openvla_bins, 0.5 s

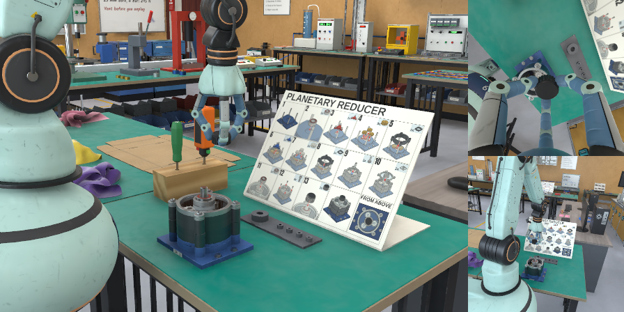R -27 -41 1009, -3 94 35, 93 15 -33, 33, tips 0 -23 145, 22 13 146, -21 12 145. Base. Camera 452, 0 -96 -27

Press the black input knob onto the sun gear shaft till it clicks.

105 181 97 131 124 126 32 128 128 128 128 128 128 128 128 128 128 128 128
